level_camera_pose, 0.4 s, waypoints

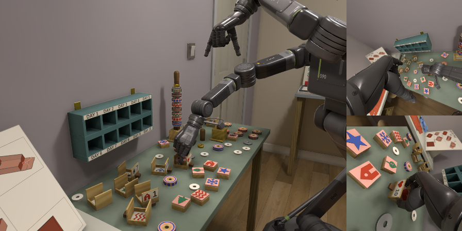R 35 468 937, -28 95 12, -39 0 -92, 25, tips 15 18 124, 15 72 125, 7 45 62, -10 42 56, -22 41 51. L 172 49 915, 0 100 0, 99 0 16, 72, tips 15 12 123, 15 -105 124, 6 -43 74, -10 -40 66, -21 -39 59. Base. Camera 499, 0 29 96, 100 1 0
R509617484472595512461500408025t500500500i500500500m500500500r500500500l500500500 L543512479500600500599500516072t500500500i500500500m500500500r500500500l500500500 B500500500

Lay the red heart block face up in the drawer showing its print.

R509616484472595512461500408029t500497500i501503500
